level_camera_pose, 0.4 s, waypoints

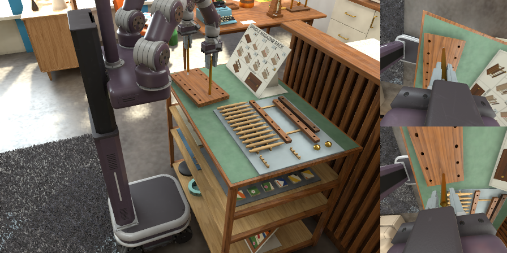R 101 697 1387, 0 100 -1, 89 0 46, 30. L -18 695 1619, 0 100 0, 89 -1 45, 14. Base. Camera 908, 0 62 79, 100 1 0
R525674597500600499589500546030 L496674655500600500589499545014 B500500500

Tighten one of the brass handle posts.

R525676597499600500589501545030 L496674655501600500589499546000 B500499500
